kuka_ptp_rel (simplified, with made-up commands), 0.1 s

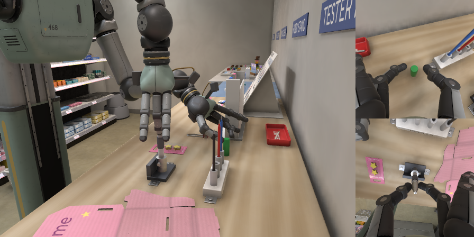R joints 111 25 -126 96 -62 16 -132, 556 -163 946, 0 -1 -100, 36 -93 1, 11, tips 0 -15 145, 23 98 133, 0 14 147, -23 100 132. L joints 17 6 -30 95 -4 -54 108, 675 5 879, 75 -29 -60, -36 -93 0, 35, tips 0 28 145, 23 -103 129, 0 -25 147, -23 -99 132. Torso joints 760. Camera 838 -689 1134, -39 88 -27, 92 40 -3

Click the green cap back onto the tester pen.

R: PTP_REL {A1 -0.11, A2 -0.01, A3 0.16, A4 -0.11, A5 -0.17, A6 -0.01, A7 0.86}
R: GRIP(0.0)
R: SET_thumb({thumb_x 0.0, thumb_y 5.8, thumb_z -2.6})
R: SET_index({index_x 0.0, index_y -3.2, index_z 3.1})
R: SET_middle({middle_x 0.0, middle_y -8.3, middle_z -4.6})
R: SET_ring({ring_x 0.0, ring_y -3.1, ring_z 3.1})
L: PTP_REL {A1 -0.21, A2 0.03, A3 -0.14, A4 -0.62, A5 0.32, A6 0.82, A7 -0.21}
L: GRIP(24.8)
L: SET_thumb({thumb_x 0.0, thumb_y -1.2, thumb_z 0.0})
L: SET_middle({middle_x 0.0, middle_y 1.6, middle_z 0.0})
